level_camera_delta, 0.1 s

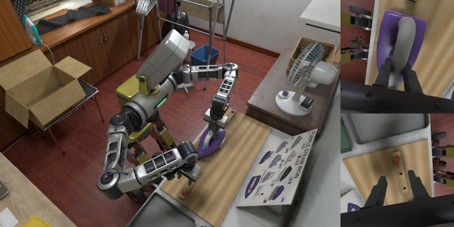R 60 893 442, 0 100 0, -81 0 59, 42. L 223 935 736, 0 100 0, 83 0 -56, 24. Base. Camera 1065, 0 74 68, 100 0 0

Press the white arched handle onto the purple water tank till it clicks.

R500499500 L500499500500500500490
